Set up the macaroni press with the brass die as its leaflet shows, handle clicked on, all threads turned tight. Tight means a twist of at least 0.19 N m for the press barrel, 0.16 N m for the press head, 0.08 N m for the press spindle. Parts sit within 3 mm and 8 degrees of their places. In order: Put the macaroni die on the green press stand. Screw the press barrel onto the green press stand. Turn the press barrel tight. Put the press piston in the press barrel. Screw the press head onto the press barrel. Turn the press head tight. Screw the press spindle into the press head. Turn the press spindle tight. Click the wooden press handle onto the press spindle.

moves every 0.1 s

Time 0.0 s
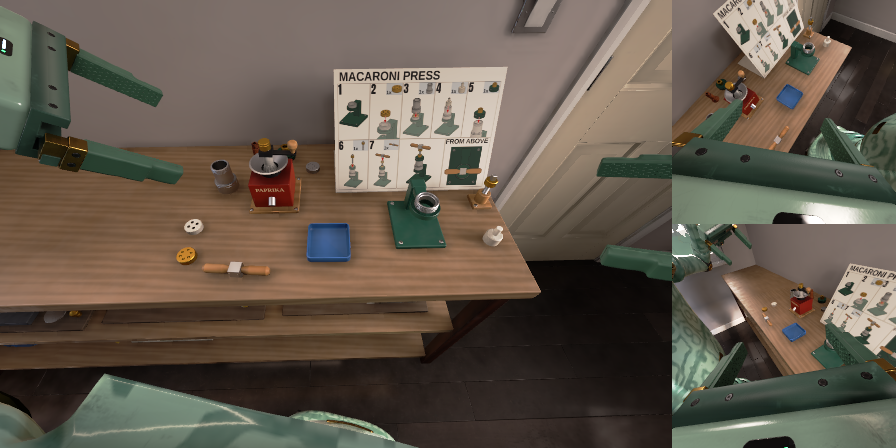C552 R567551294417534545544491589110e614592230 L455544315556572542541520411110e372552276

L500500500500500500460
L499507505496496500460
L497517512491489500461
L494529520485481499500
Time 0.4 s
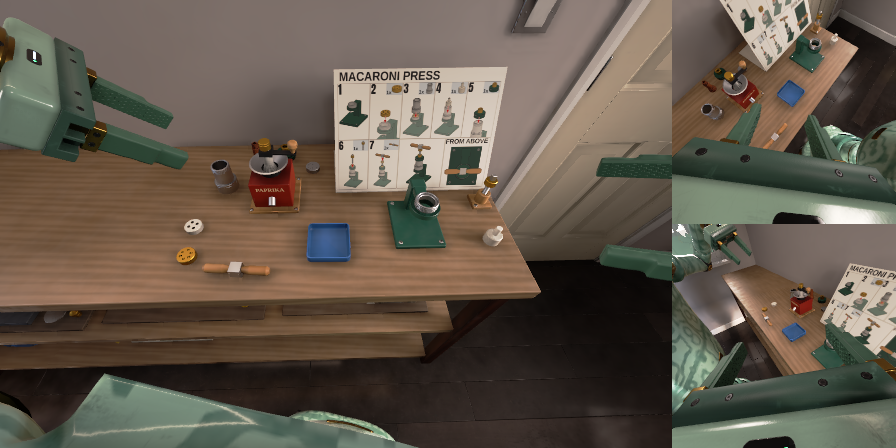C552 R567551294417534545544491589110e614592230 L454549319551575541551512415062e372552277

L490540525481473499500
L486547526479468500500
L483549525480466501500e506512507
R500499499 L479551521482464501500
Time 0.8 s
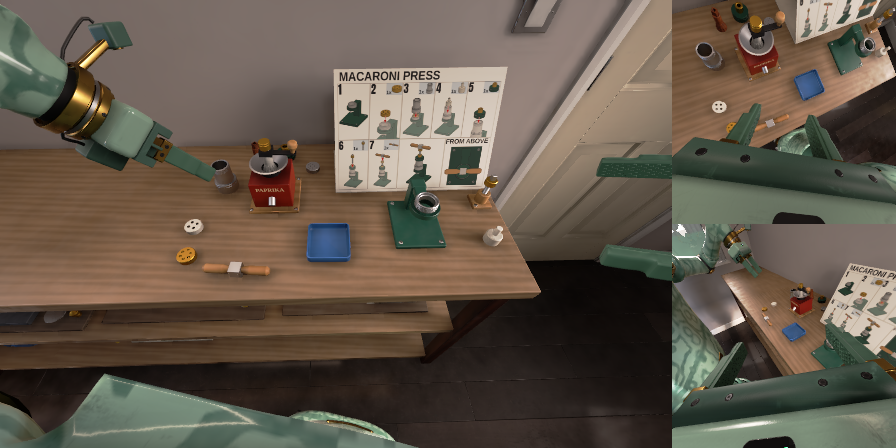C552 R567551294417534545545491589110e614592230 L449567328535586537581492441062e374555278

L476552517484463501500
L471552512486462502500
L467552507488461503500
L465553504490461504500
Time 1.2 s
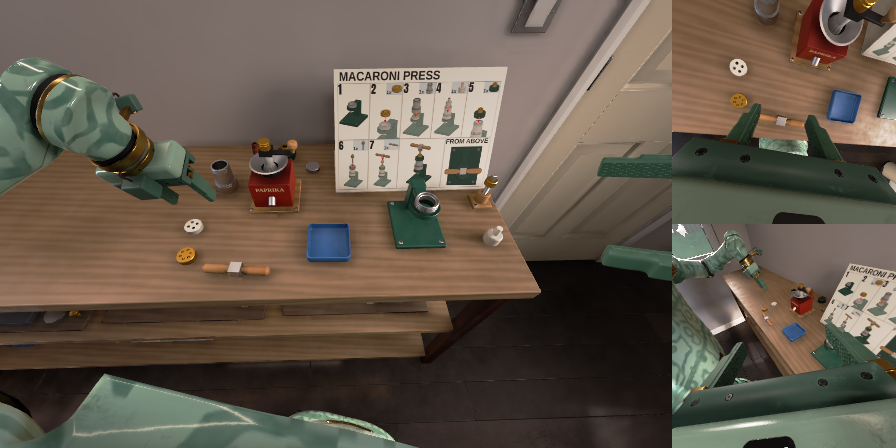C552 R567551294417534545544491589110e614592230 L435593334511595529599488503062e374560276

L464554501493461505500e497505490
L466553498495462506500e497500493
L468551495497463506500e498500496
L473545494499467505500e500503498
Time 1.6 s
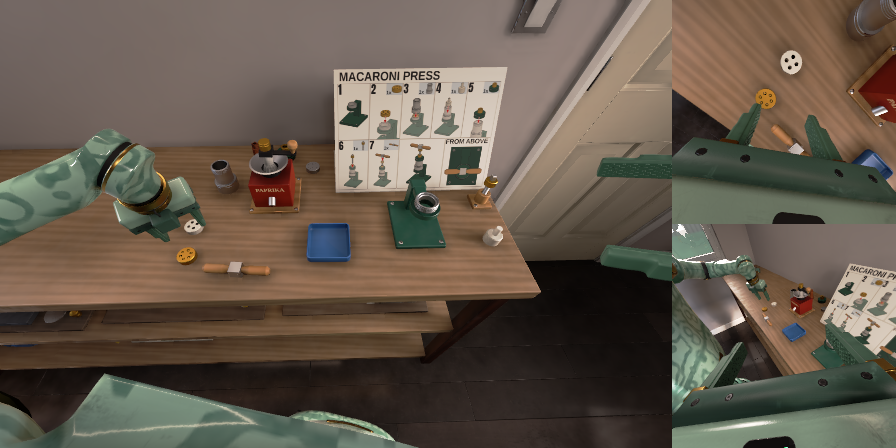C552 R567551294417534545544491589110e614592230 L421616333488597522583497556062e373562273

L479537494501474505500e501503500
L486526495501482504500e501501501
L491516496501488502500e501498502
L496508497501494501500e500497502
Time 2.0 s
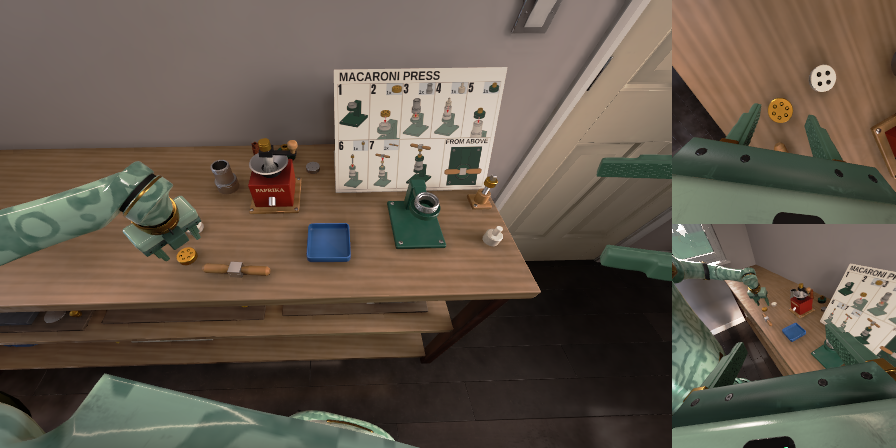C552 R567551294417534545544491589110e614592230 L416626331479596520567500574062e374562273

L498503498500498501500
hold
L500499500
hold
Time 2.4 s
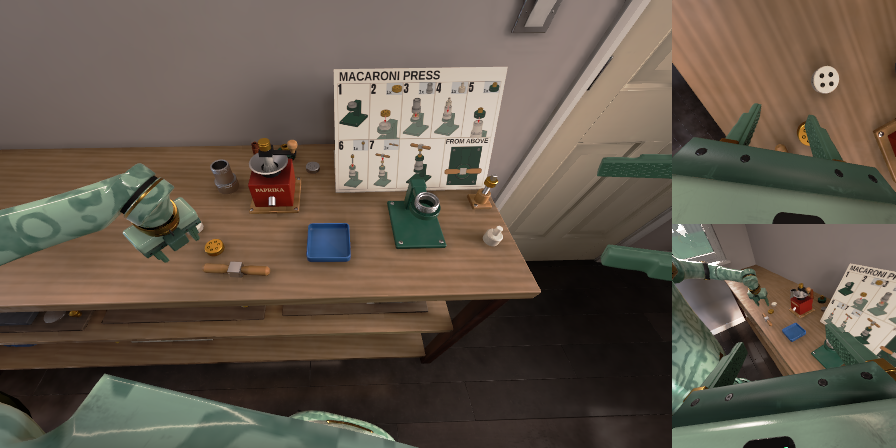C552 R567551294417534545544491589110e614592230 L415626331478596519566500575062e374562274

hold
L501499500
L507498503e503499507
L513497506e507499514
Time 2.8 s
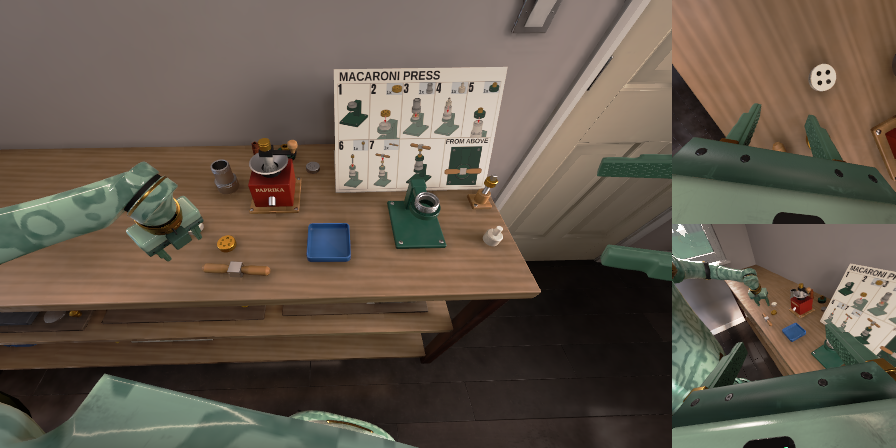C552 R567551294417534545544491589110e614592230 L417626332478596519566500575062e374562275

L514498506e507500514
R500500500 L512501504e506501510
L506509502e504502506
L502517501e503504503
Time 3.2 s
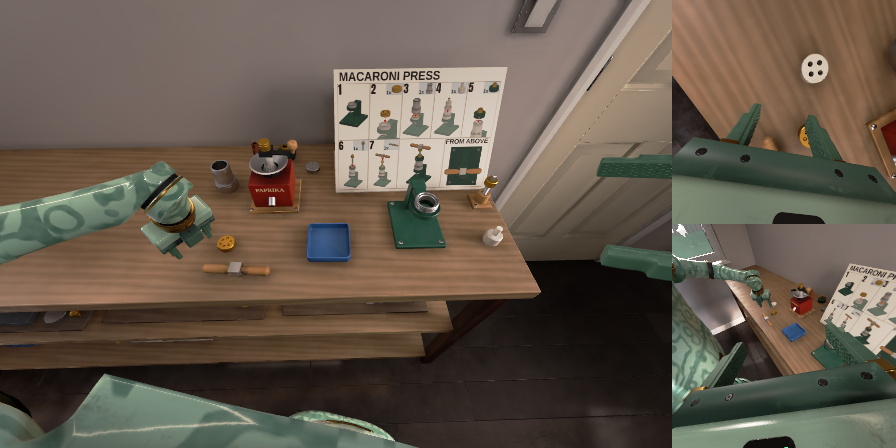C552 R567551294417534545544491589110e614592230 L421628334478596519566500575062e377562280

L501518500e502504501
L500515500e502503501
L500510500
L500506499
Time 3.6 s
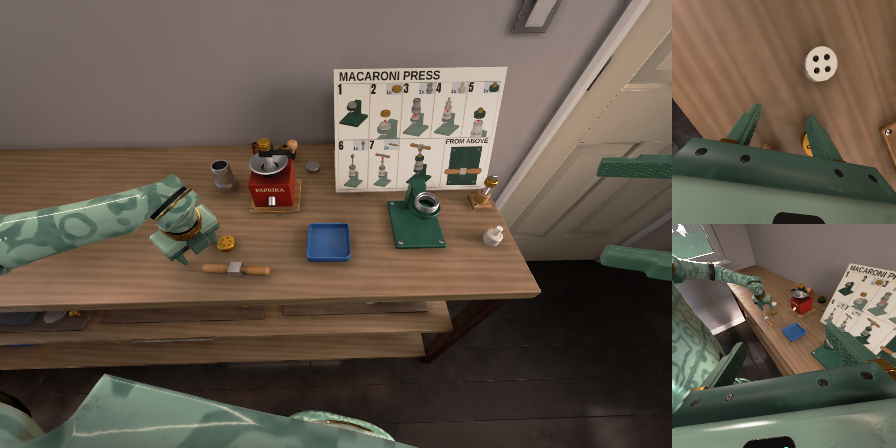C552 R567551294417534545544491589110e614592230 L421634334478596519566500575062e378564280

hold
hold
hold
hold
L503489501500502500500
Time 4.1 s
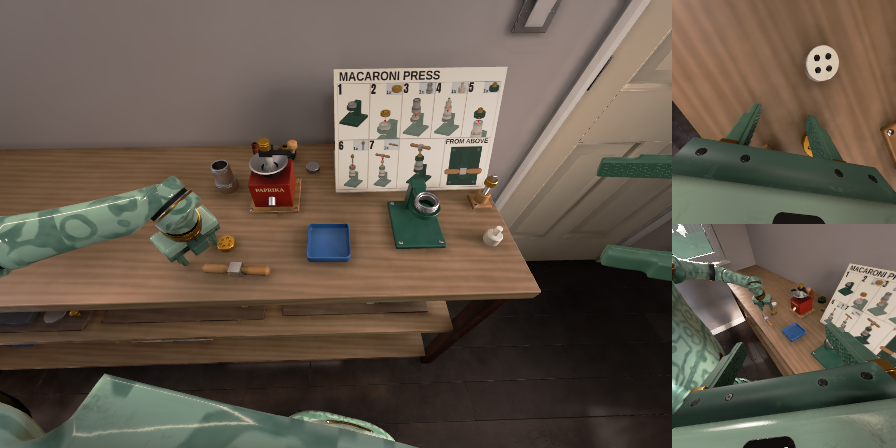C552 R567551294417534545544491589110e614592230 L421634334478596519566500575062e378564280

L507480503500505500500
L516479508500511500500
L524483513500518500500
L527489511500519500500
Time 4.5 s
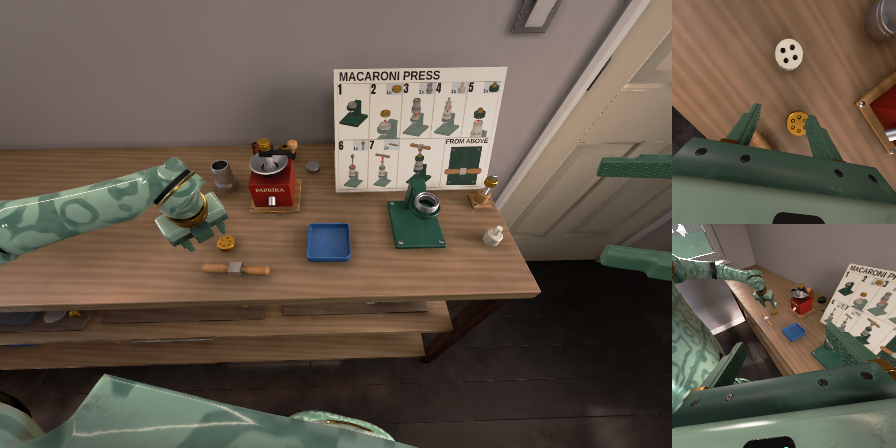C552 R567551294417534545544491589110e614592230 L429626338482596523580500560062e380563283

L525494507500516500500
L519498503501511500500
L512499500501506500500
hold
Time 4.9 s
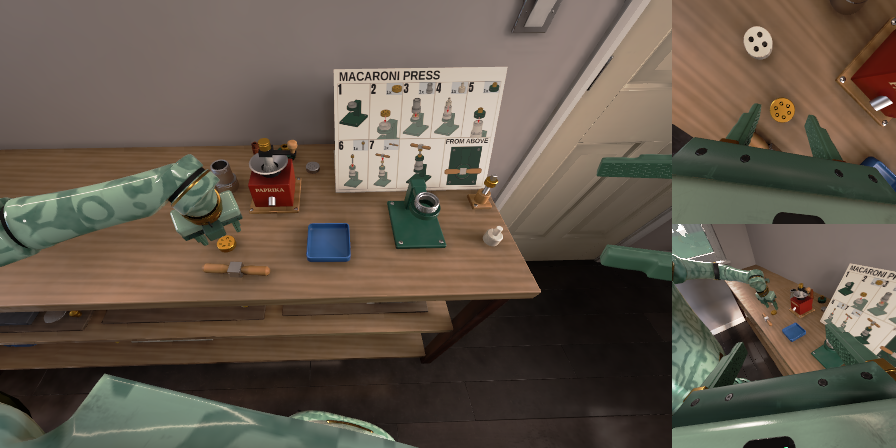C552 R567551294417534545544491589110e614592230 L437625339486595526588500548062e383564287

hold
L500500500
hold
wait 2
L499509501e501500501
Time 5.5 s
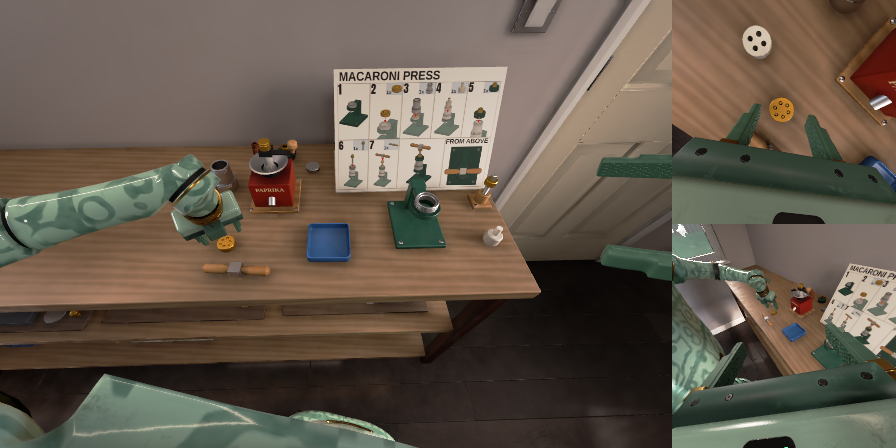C552 R567551294417534545544491589110e614592230 L437625339486595526588500548062e383564287

L497519502e501502500
L498520502e502504500
L499516500e502504500
L500510499
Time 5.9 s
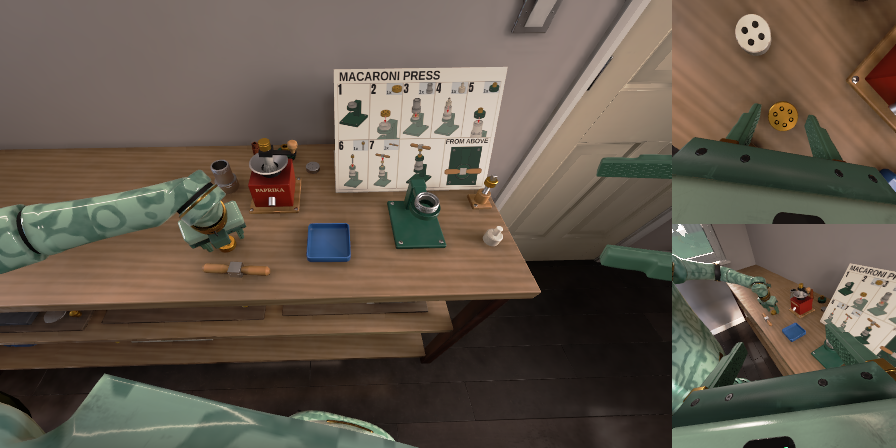C552 R567551294417534545544491589110e614592230 L436634340486595526587500548062e384566287

L500506499
L500503500
hold
hold
hold
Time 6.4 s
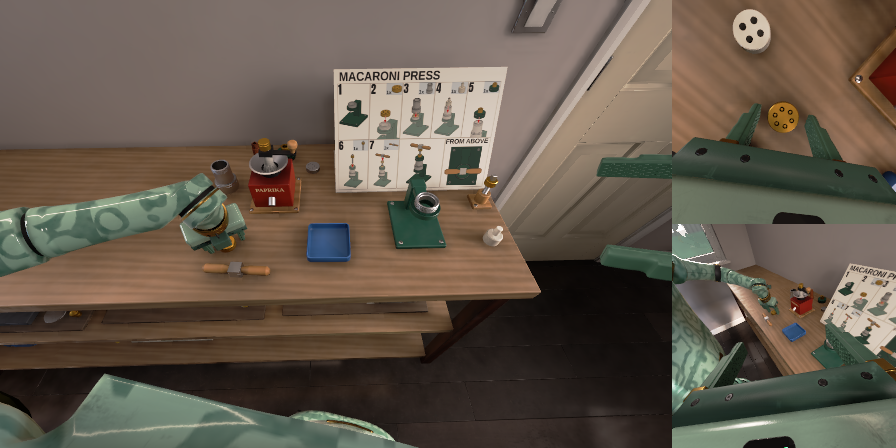C552 R567551294417534545544491589110e614592230 L436635340486595526588500548062e384566287

L500500499500500500464
hold
hold
L500499500
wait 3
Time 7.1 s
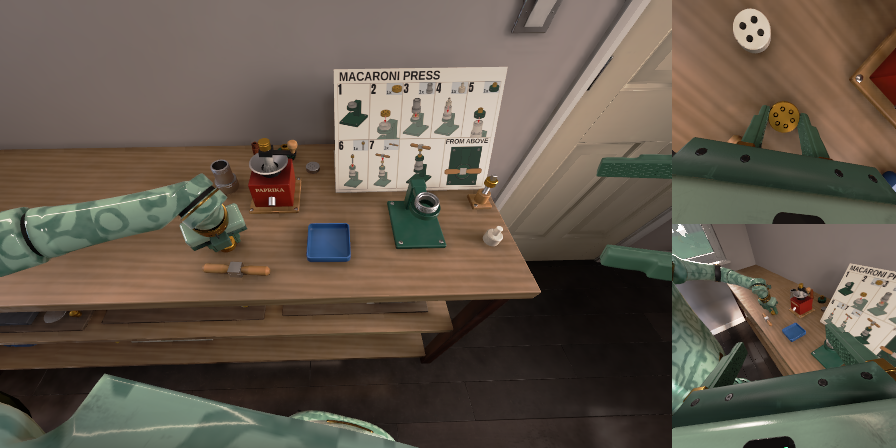C552 R567551294417534545544491589110e614592230 L436635339486596526588500548040e384566287

hold
hold
L500498500
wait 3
L501487499500502500500
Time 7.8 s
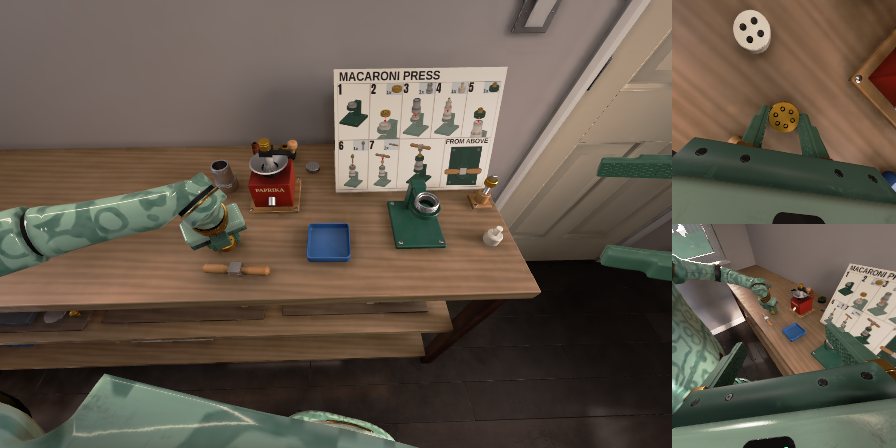C552 R567551294417534545544491589110e614592230 L436635340486596526588500548040e384566287

L506474499499505500500
L520469500498513500500
L534471501496522500500
L547474501496527500500
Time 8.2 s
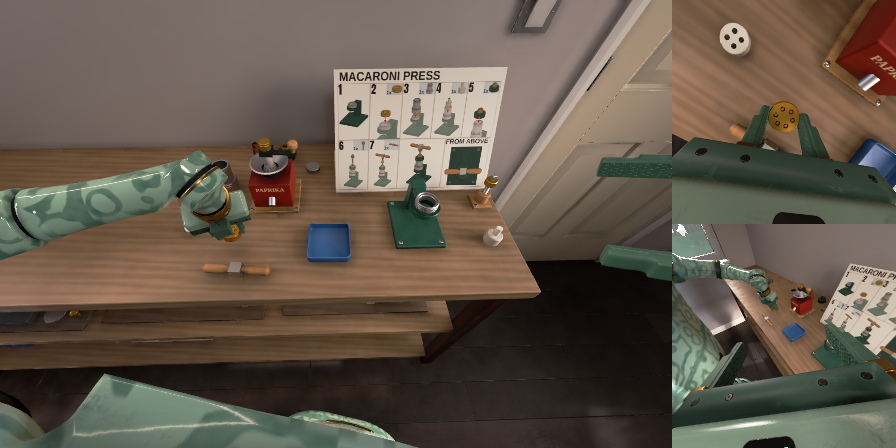C552 R567551294417534545544491589110e614592230 L442624340490596526594501535040e386562291

L555478501497527499500
L558481501499525499500e532495530
L559482501499522499500e535490531
L559483501499520499500e538491528
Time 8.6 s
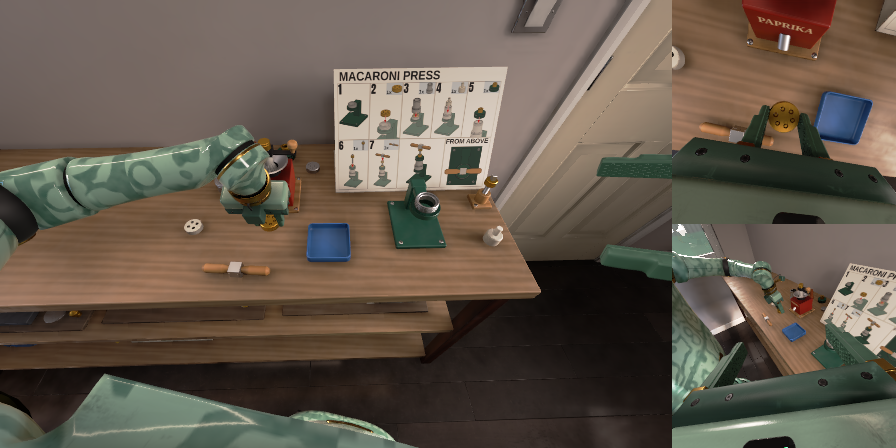C552 R566551294417534545544491589110e614592230 L465615340500597524600501497040e399560304

L559485500500519499500e541489526
L559486500501517499500e542487524
L559486500501516499500
L559486501501517498500
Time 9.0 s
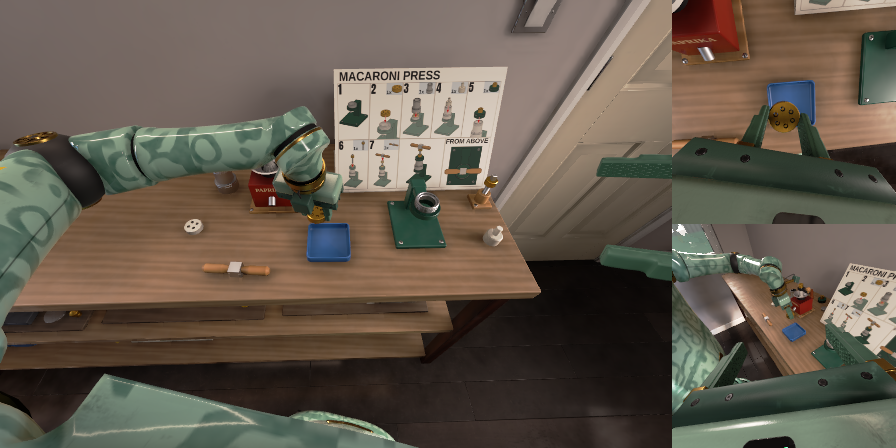C552 R566551294417534545544492589110e614592230 L494609340508597523594500467040e419555315

L559487501501517498500
L559487501502516498500
L558488501502515498500
L556489501502515499500
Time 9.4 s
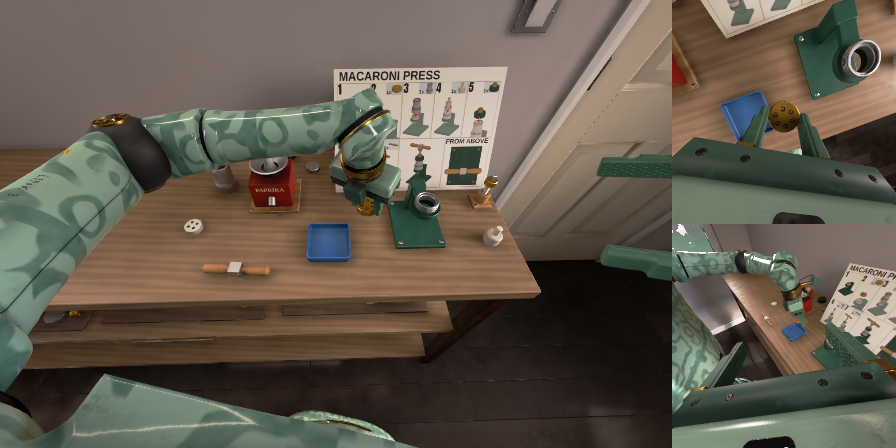C552 R566551294417534545544491589110e614592230 L517604341514597522585499447040e440552319

L553490502502514499500
L544492502502511498500
L534494502502508498500
L523496501502506499500
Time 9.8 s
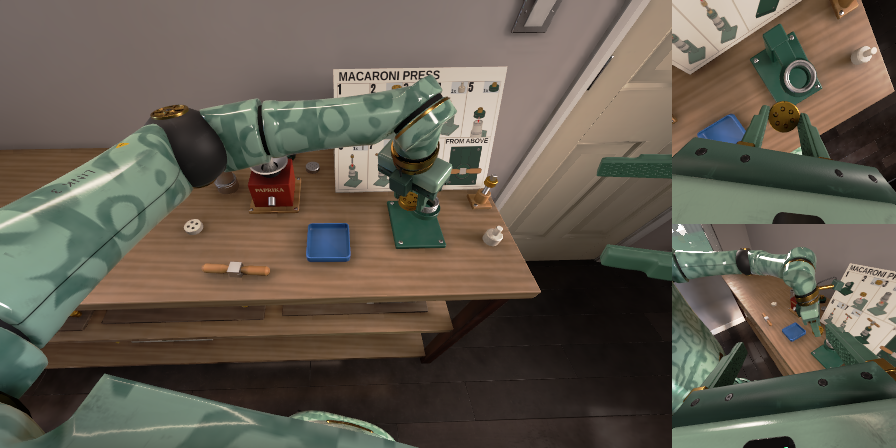C552 R566551294417534545544491589110e614592230 L538601342519596520573500432040e457549317

L513497500501503499500
L506498500
hold
hold
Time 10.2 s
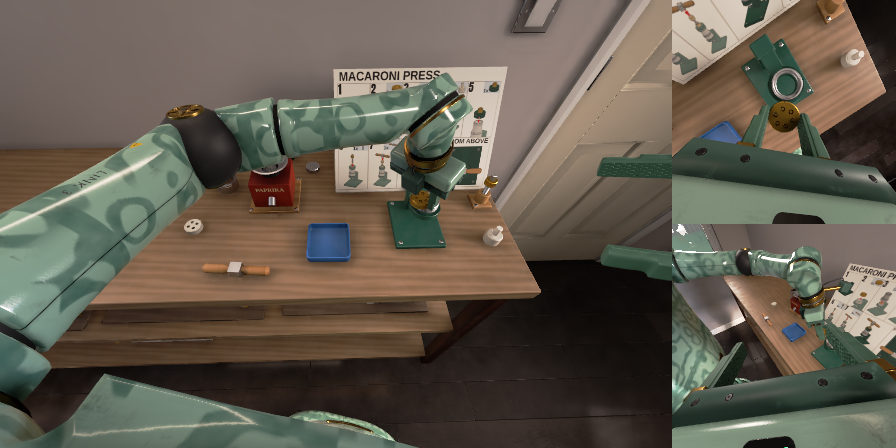C552 R567551294417534545544491589110e614592230 L543600342521596521570500429040e461549317

hold
hold
L507503508
L515506517
L517508518
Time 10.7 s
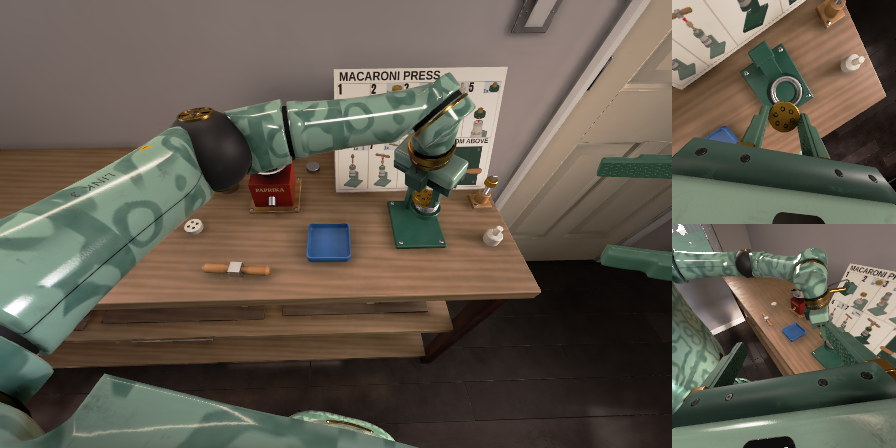C552 R566551294417534545544491589110e614592230 L547601345521596520570500429040e465549315

L515508516
L509509510
L504509504
L501509501
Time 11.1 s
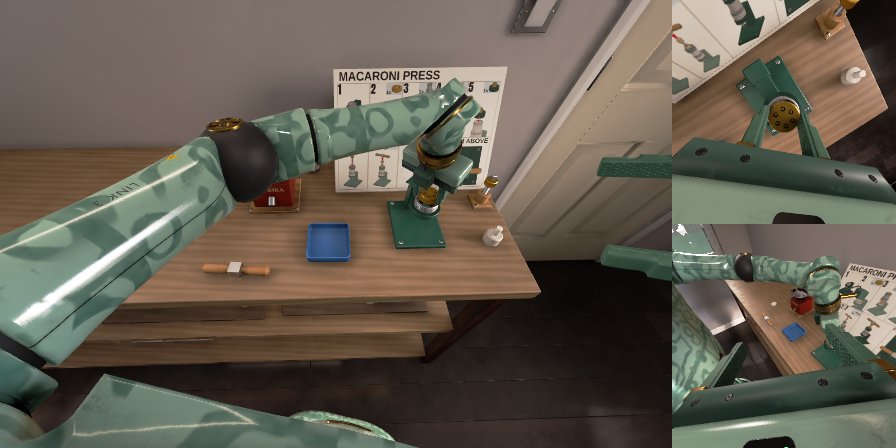C552 R566551294417534545544491589110e614592230 L551606350521596521570500429040e472551312

L500507500
L500504500
hold
hold
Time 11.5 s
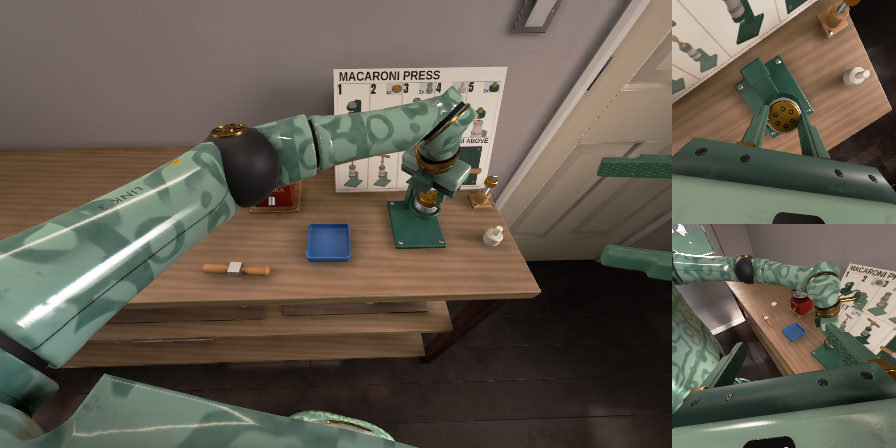C552 R567551294417534545544491589110e614592230 L551608350521596521570500429040e472552312

L499500499500501500511
hold
L499500499500500500500
hold
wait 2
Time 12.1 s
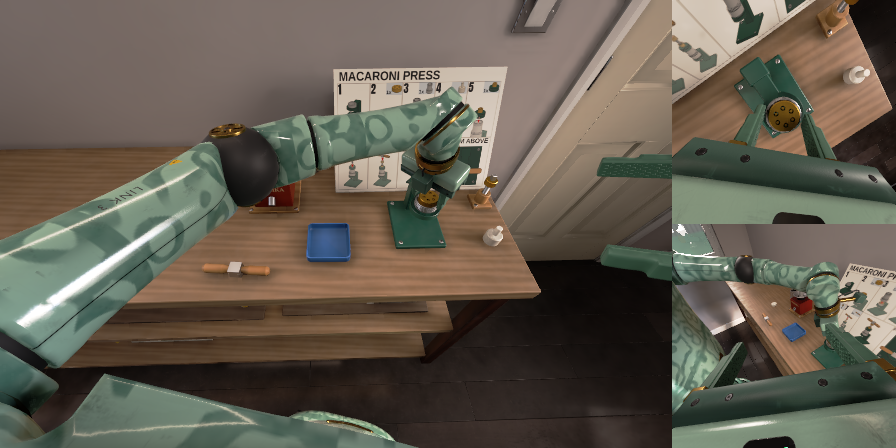C552 R566551294417534545544491589110e614592230 L551608350521596521570500429051e472552312

L498488500500499500500
L495476499500498500500
L482476496500495500500
L468483493501491500517e465497512
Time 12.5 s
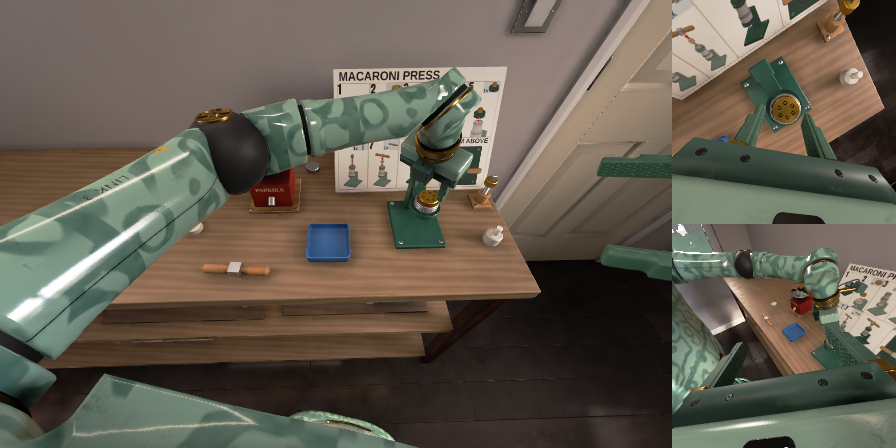C552 R566551294417533545544491589110e614592230 L547601349520596522573500431051e467548315

L455489490501488500500
L446494487500487500500
L442498485500487500500
L441500484500489500500
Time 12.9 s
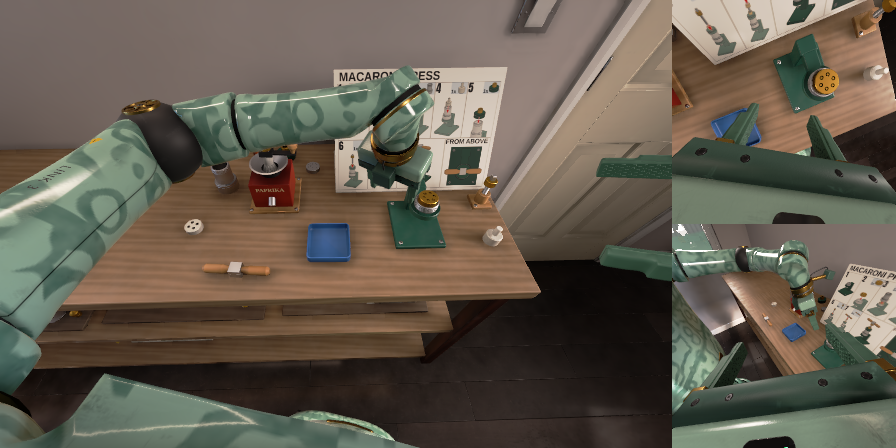C552 R567551294417533545544491589110e614592230 L526597345517595527584500446068e445549319

L441500484500490500500
L441500484500491500500
L441500484500492500500
L441500485500492500500
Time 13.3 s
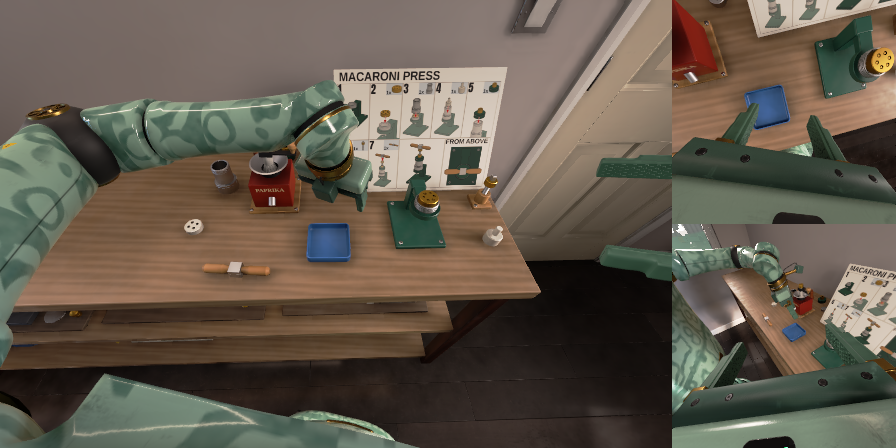C552 R567551294417533545544491589110e614592230 L501597338514594530590500457068e421549316

L444500487500493500500
L448500488500494501500
L457500490500496501500
L466499492500497500500
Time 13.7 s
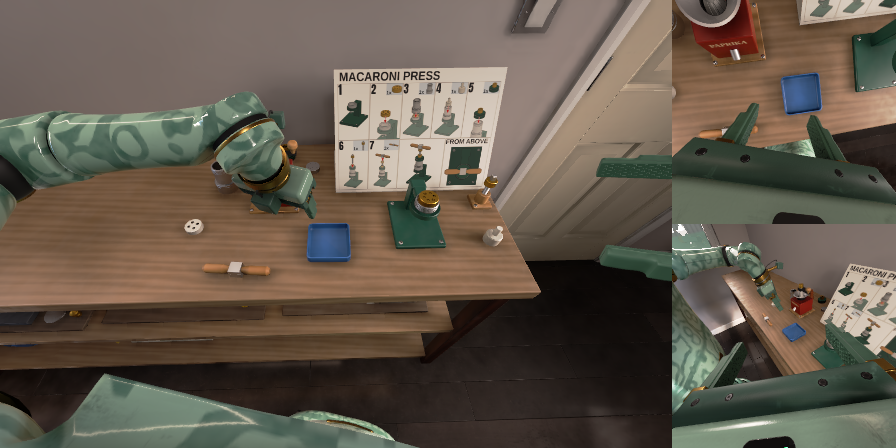C552 R567551294417534545544491589110e614592230 L479597333512594532594500465068e401548308

L476499495500498500500
L485500497
L493500499500499501500
hold
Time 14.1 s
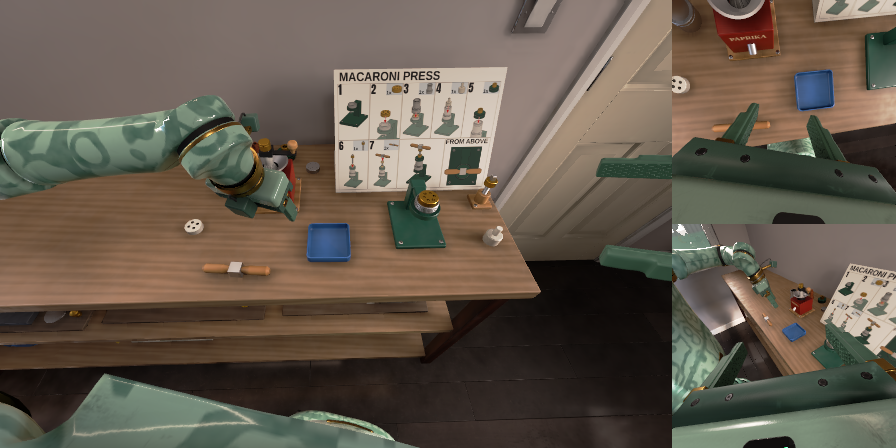C552 R567551294417534545544491589110e614592230 L472597332512594533594500467068e394548304

L500500499
hold
hold
hold
B502501497
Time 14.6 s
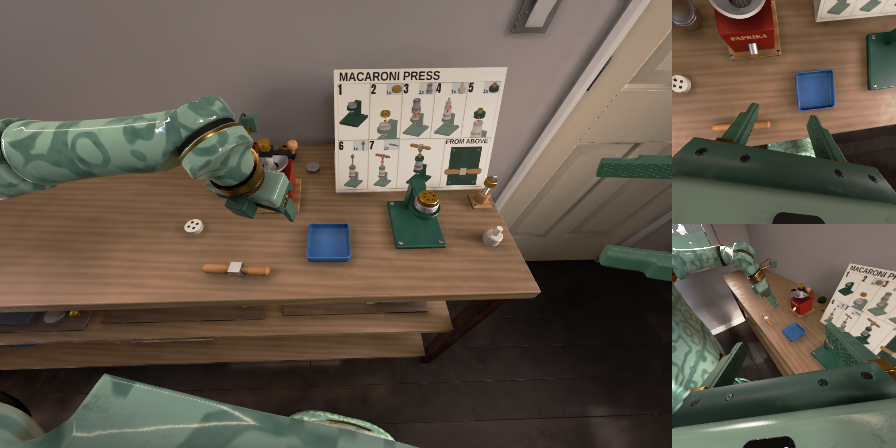C552 R567551294417534545544491589110e614592230 L472597331511594533595500468068e394548304

B506502489
L500500501 B512504479
B518505469
B522506462
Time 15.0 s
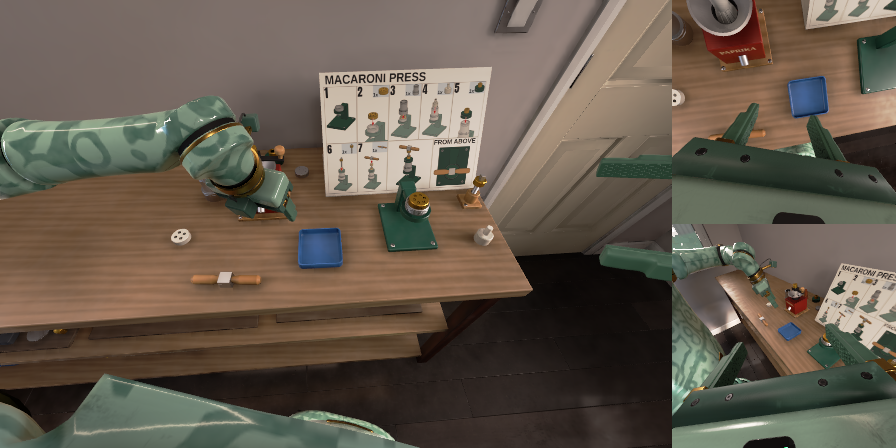C552 R567551294417534545545491589110e614592231 L472597332511594533595500468068e394548304

B524507457
B525508456
B524508458
B521506464
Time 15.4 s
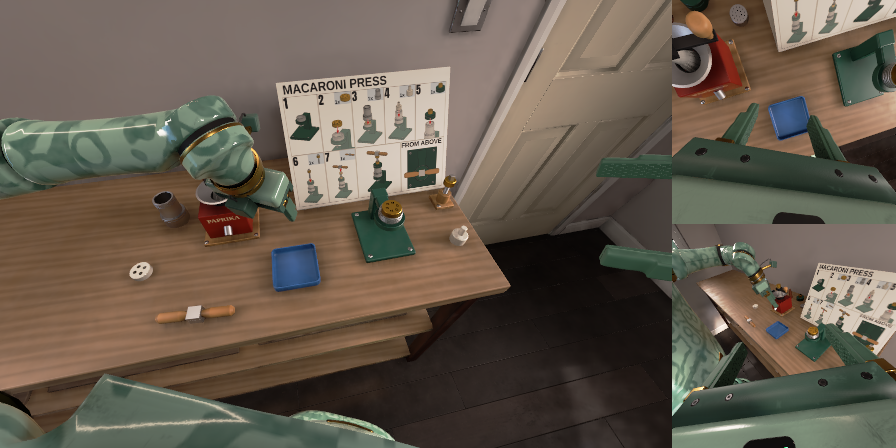C552 R567551294417534545544491589110e614592230 L472597332511594533595500468068e394548304

B516505472
B510503483
hold
hold
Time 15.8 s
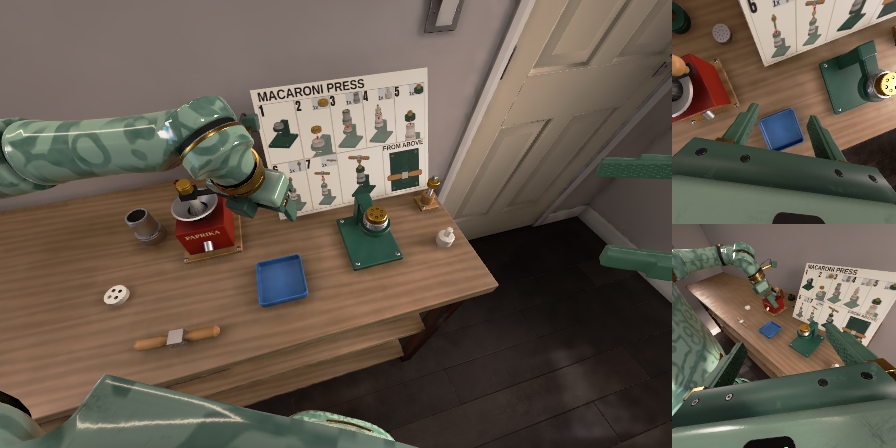C552 R567551294417534545544492589110e614592230 L472597332511594533595500468068e394548303

L487494501498493499500
L472489504496485498500
L458484506494477496500
L448481506493470496500
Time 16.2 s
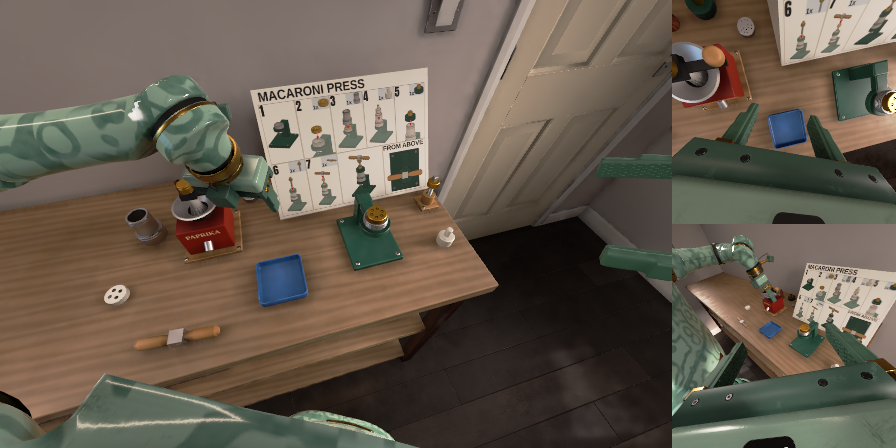C552 R567551294417534545544492589110e614592230 L461592333507595529599496488068e387545298

L442480507492466497500
L440482507492464497500
L439486507493461498500
L439489507494459499500
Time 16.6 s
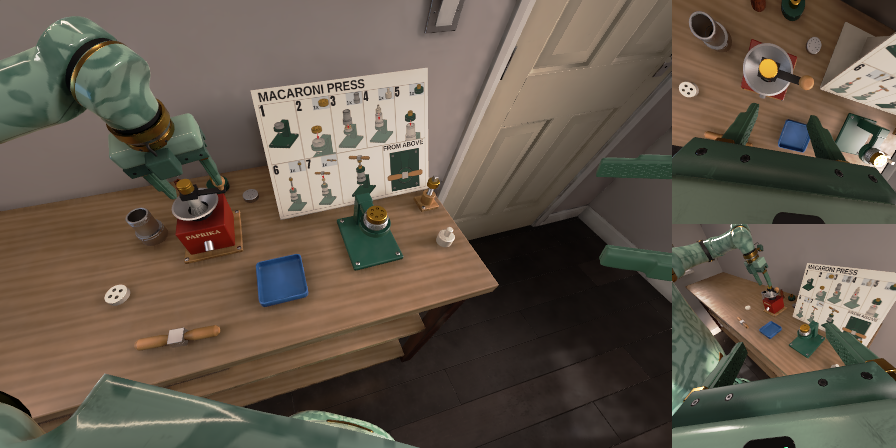C552 R567551294417534545544491589110e614592230 L436585337498598520591493541068e377541286

L440496507495457501500
L441504507496456502500
L444517508497457503500
L447528509498460504500
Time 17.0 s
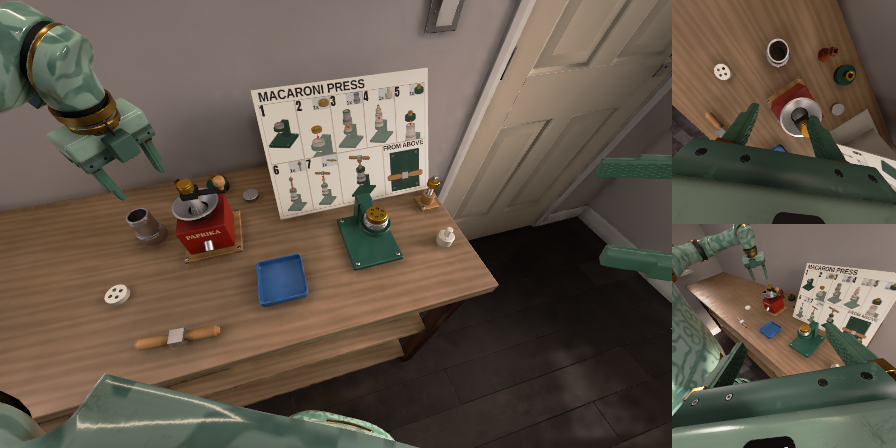C552 R567551294417534545544491589110e614592230 L410587340487599509548498588068e372540279

L454536510499465504500
L462540510500471504500
L472537509501478504500
L480531507501484504500
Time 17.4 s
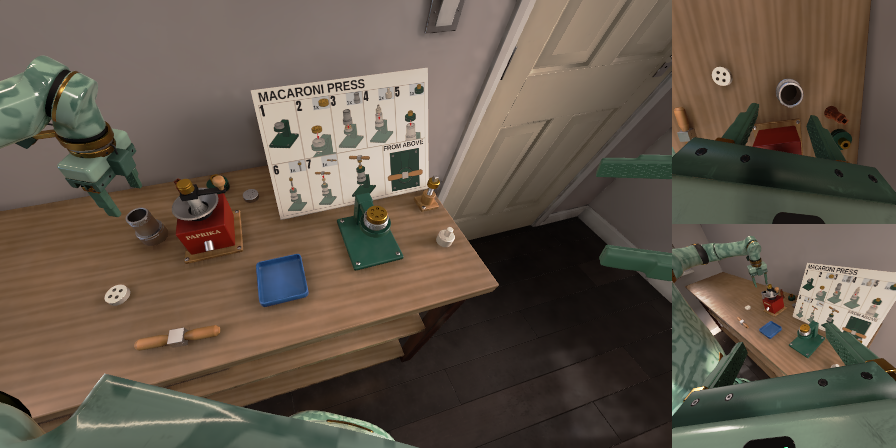C552 R567551294417534545544491589110e614592230 L395601344480598501509501600068e372544279

L488522505501490503500
L493514503501495501500
L497506501500498500500
hold
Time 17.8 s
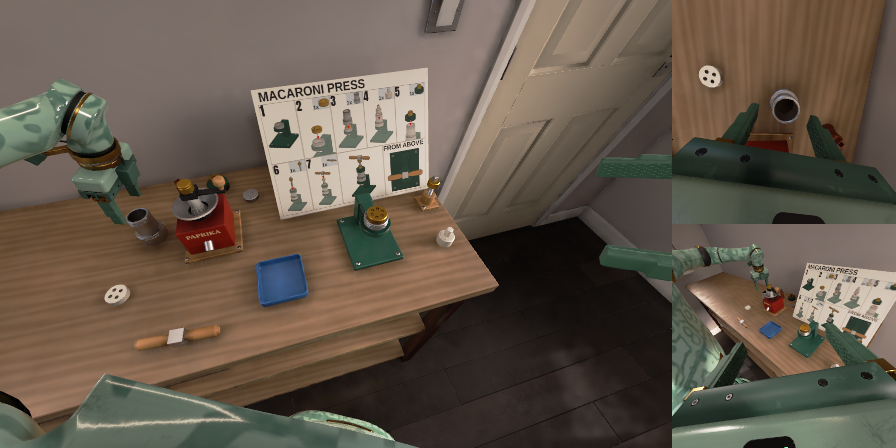C552 R567551294417534545544491589110e614592230 L390609346478598499495500600068e373546280

hold
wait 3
L500500500
L501500501
hold
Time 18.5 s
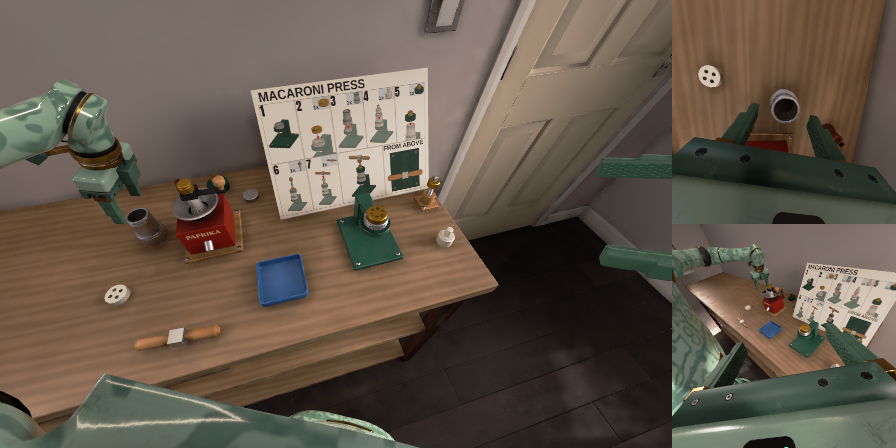C552 R567551294417534545544491589110e614592230 L390610346478597499495500600068e374547281

hold
hold
L498510502501500496500
L498519503501500491500
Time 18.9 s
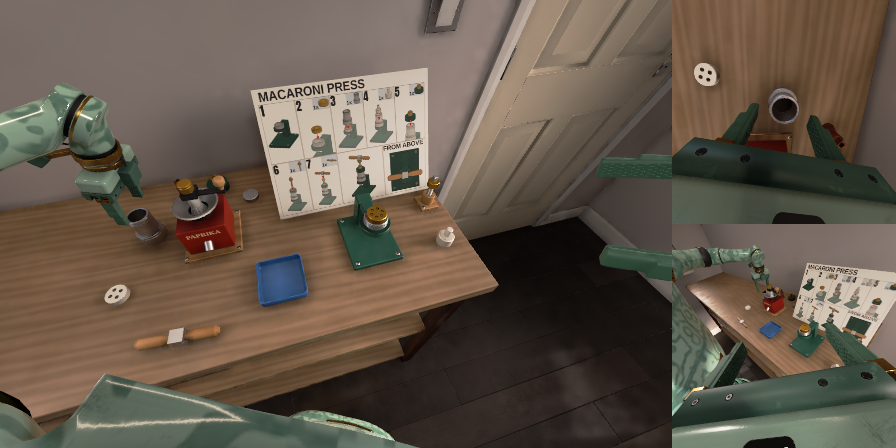C552 R567551294417534545544491589110e614592230 L390613347482598499495500600068e373547281

L498523502501500490500
L499521501501500490500
L501519500501500491500
L501516500501500493500
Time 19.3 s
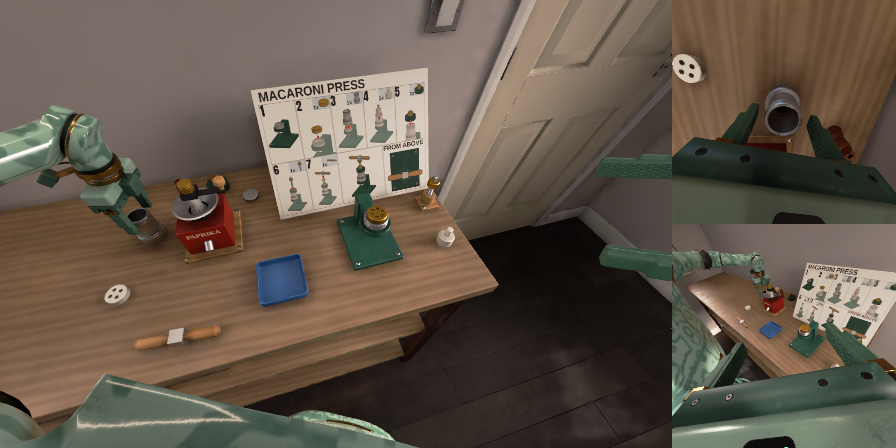C552 R567551294417534545544491589110e614592230 L390622347496600500495500600068e373550279

L501511500500500495500
L500506500500500497500
hold
hold
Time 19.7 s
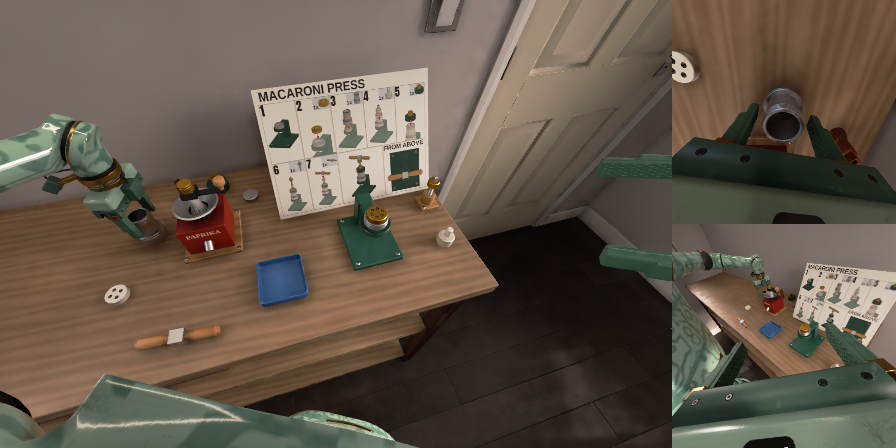C552 R567551294417534545544491589110e614592230 L390624347499600500495500600068e373551279

hold
L500500500500500500464
hold
hold
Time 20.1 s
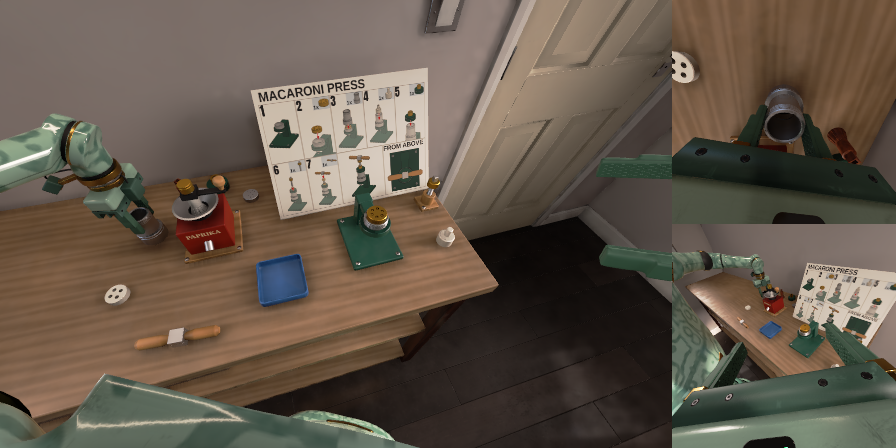C552 R567551294417534545544491589110e614592230 L390624347499600500495500600046e373551279

hold
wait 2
L500486499500501500500
L502470497500503500500
L507456490500510500500
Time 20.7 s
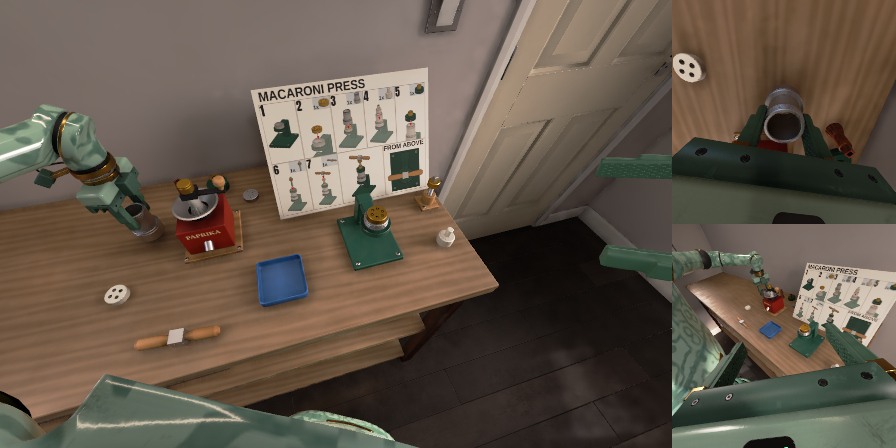C552 R567551294417534545544492589110e614592230 L390618347499600500497500600046e373548278

L513448484500518500500
L518445481500524500500
L523446479499527499500
L528448479499528500500
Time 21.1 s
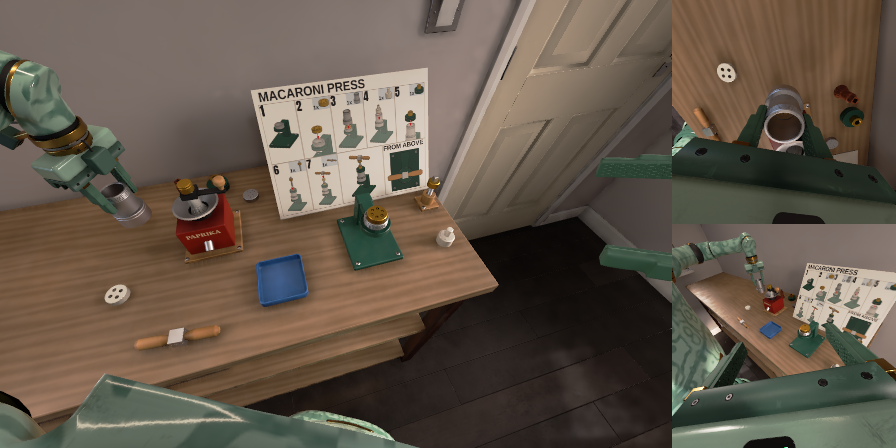C552 R567551294417534545544491589110e614592230 L397596339500600500530500596046e369541272

L533451479500530500500
L539456481500532500500
L545462482499533500500e507493517
L552469485499533500500
